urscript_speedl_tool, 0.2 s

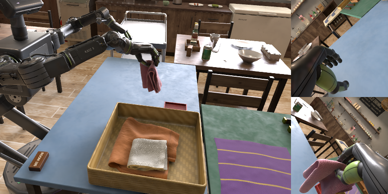R 45 412 954, 48 88 8, 76 -46 46, 7, tips 13 40 122, 20 61 125, 4 62 125, -13 58 122, -27 59 109. L -117 488 1430, 19 98 -5, -94 20 26, 51, tips 15 -14 124, 21 -79 125, 4 -80 125, -13 -81 121, -28 -83 109. Base. Camera 667, 3 52 85, 100 -5 0

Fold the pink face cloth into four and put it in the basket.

speedl(in_tool([-0.160, -0.009, 0.020, -0.19, -0.27, 0.51]), a=5) # right
rq_move(255) # right
set_thumb([0.000, 0.000, 0.000]) # right
set_index([0.000, 0.000, 0.000]) # right
set_middle([0.000, 0.000, 0.000]) # right
set_ring([0.000, 0.000, 0.000]) # right
set_little([0.000, 0.000, 0.000]) # right
speedl(in_tool([0.000, 0.000, 0.000, 0.00, 0.00, 0.00]), a=5) # left
rq_move(120) # left
set_thumb([0.000, 0.000, 0.000]) # left
set_index([0.000, 0.000, 0.000]) # left
set_middle([0.000, 0.000, 0.000]) # left
set_ring([0.000, 0.000, 0.000]) # left
set_little([0.000, 0.000, 0.000]) # left
set_base([0.000, 0.000, 0.00])
